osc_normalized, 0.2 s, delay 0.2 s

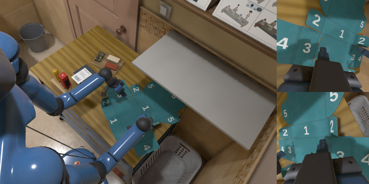R 581 -6 53, 38 32 -87, 4 -94 -33, 0. L 544 216 67, 39 -30 -87, 4 -94 34, 0. Base. Camera 212 -401 1241, 31 43 -85, 87 -49 7

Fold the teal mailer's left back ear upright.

[0.033, -0.001, -0.103, -0.003, -0.027, -0.009, 0.99, 0.181, 0.049, -0.109, 0.021, -0.034, 0.022, 0.99, 0.000, 0.000, 0.000]
